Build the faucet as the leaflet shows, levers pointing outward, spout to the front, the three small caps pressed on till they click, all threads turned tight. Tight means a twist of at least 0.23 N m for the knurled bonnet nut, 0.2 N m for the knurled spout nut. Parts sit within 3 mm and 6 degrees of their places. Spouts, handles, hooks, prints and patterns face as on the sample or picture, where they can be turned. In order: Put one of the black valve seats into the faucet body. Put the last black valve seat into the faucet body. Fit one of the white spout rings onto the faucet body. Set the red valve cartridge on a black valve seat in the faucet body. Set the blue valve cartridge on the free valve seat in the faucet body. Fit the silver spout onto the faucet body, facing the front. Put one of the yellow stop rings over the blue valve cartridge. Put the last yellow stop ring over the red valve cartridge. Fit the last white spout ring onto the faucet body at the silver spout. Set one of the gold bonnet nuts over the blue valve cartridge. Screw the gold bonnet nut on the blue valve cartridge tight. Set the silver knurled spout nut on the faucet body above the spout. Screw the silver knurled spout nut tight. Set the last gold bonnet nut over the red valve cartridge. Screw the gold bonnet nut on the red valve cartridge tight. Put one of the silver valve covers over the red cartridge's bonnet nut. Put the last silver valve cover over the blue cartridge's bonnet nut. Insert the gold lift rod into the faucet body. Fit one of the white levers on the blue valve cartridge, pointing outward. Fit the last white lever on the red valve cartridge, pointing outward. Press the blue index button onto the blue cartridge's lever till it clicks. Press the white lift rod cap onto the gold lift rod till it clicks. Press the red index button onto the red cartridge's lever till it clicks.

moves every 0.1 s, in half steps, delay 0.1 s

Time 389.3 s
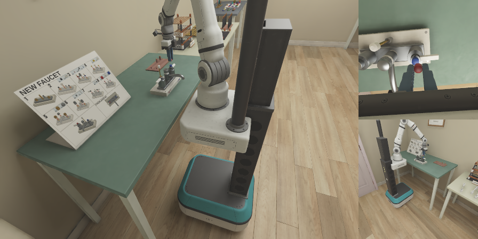C539 R475614534500600501540499592016e510496470

R459484400
R457494401
R457506405
R462524416
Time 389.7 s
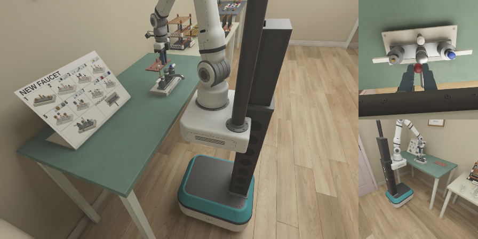C539 R467611514500600501540499592016e512493457

R470536434
R482540460
R493534484
R498520496
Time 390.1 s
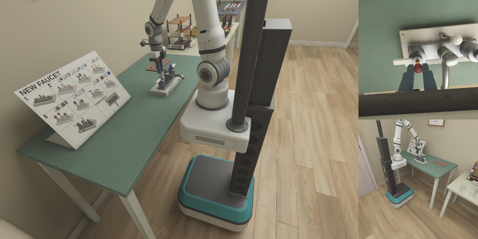C539 R461618500500600500540500592016e510493455

hold
hold
hold
R498508501
R498516501
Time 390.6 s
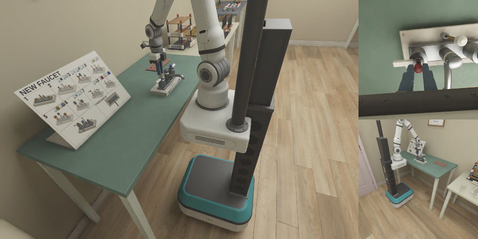C539 R461620500500600500540500592016e509493456

R500520500
R501520502
R500520500
R500522500
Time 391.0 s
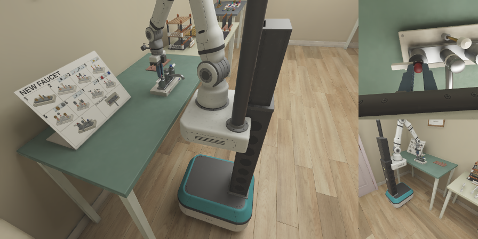C539 R461623500500600500540500592016e507494458

hold
hold
R500510500
R502502499500500500512
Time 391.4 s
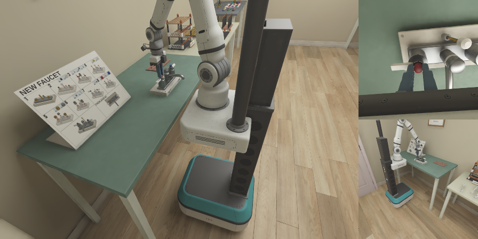C539 R461623500500600500540500592016e506494458

R502500499
hold
hold
hold
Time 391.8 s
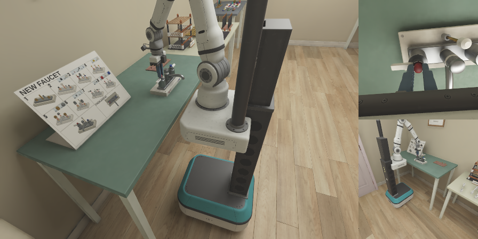C539 R461623500500600500540500592016e507494458

hold
hold
hold
R498498501
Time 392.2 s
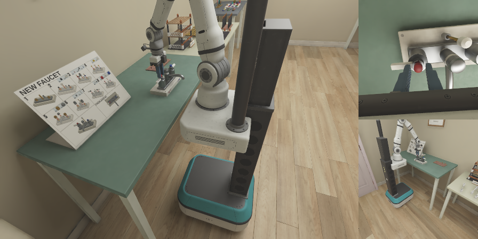C539 R461623500500600500540500592028e507494458

hold
hold
hold
R500486500
R501470502500500500518
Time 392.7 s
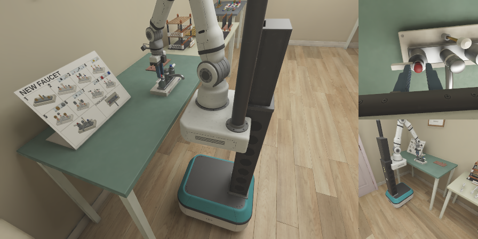C539 R461623500500600500540500592028e507494458

R504450505
R506434508500500500540
R510420517500500500540
R516414526500500500539
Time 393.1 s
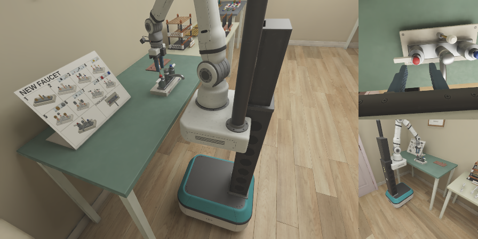C539 R461611501500600500540500592045e512492453

R517424532
R517442532
R514470527499500498500
R511490519
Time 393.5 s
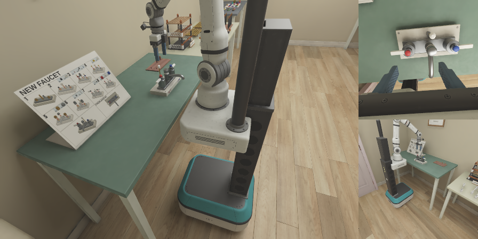C539 R465597507499600500540500592080e519491448

R505500511
hold
hold
hold
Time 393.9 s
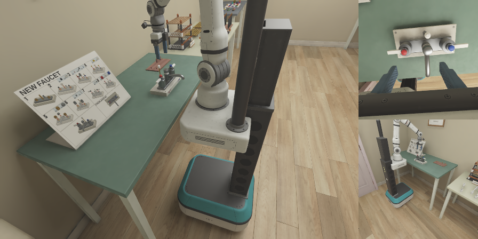C539 R466597509500600500540500592080e519491448

hold
hold
hold
hold
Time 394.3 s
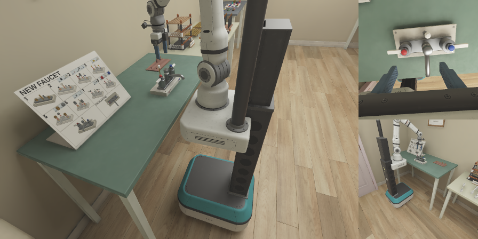C539 R466597509500600500540500592080e519491448

hold
hold
hold
hold
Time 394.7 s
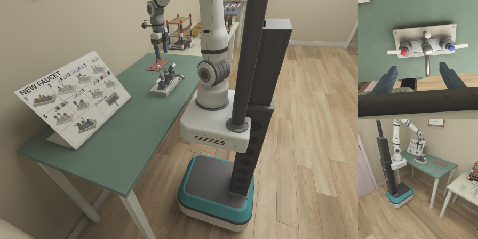C539 R466597509500600500540500592080e519491448

done
